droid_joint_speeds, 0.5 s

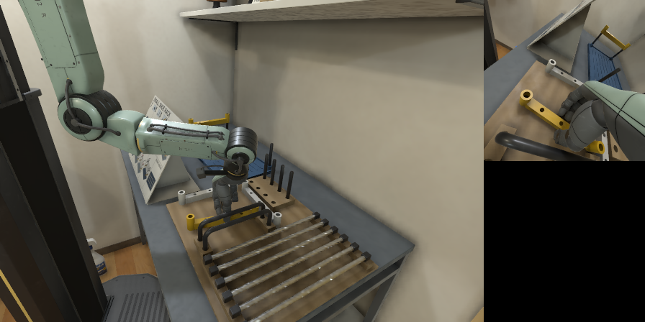R joints 10 -2 89 23 -96 -110, 406 3 44, 4 -21 -98, -18 96 -21, 31, tips 19 31 149, 30 81 150, 8 81 150, -13 48 80. Torso joints 801. Base. Camera 365 -568 524, 13 88 -46, 99 -12 5

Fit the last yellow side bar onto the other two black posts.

[0.00, 0.01, -0.07, 0.00, 0.05, -0.02, 0.73, 0.000, 0.000, 0.000, 0.000, 0.000, 0.000, 0.000, 0.000, 0.000, 0.000, 0.000, 0.000, 0.000, 0.000, 0.000, 0.000]
